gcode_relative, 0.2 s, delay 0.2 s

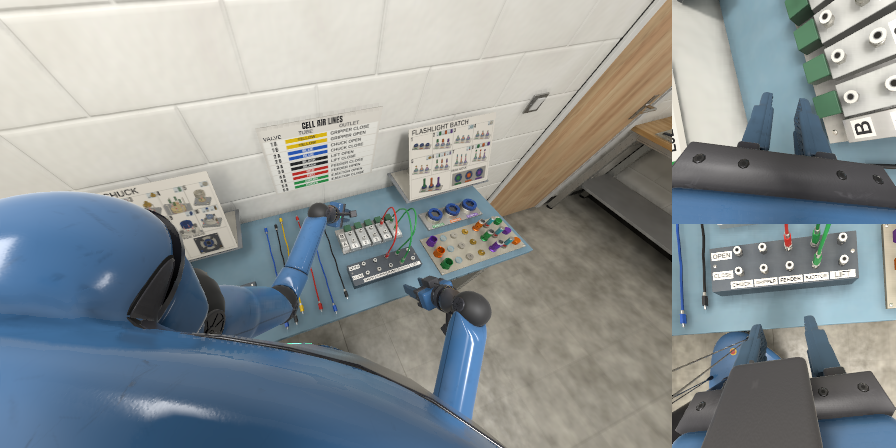R 424 -114 1031, 40 40 -82, 71 -70 1, 45. L 655 203 965, 65 -24 -72, -76 -13 -64, 26. Base. Head 22 55. Camera 97 27 1733, 53 21 -82, 37 -93 0

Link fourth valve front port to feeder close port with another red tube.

T1 G91 G1 X0.0 Y-0.3 Z0.0 A-0.1 B-0.1 C0.0 S44.9
T2 G91 G1 X-4.4 Y20.8 Z3.5 A8.0 B-0.9 C-2.4 S26.5
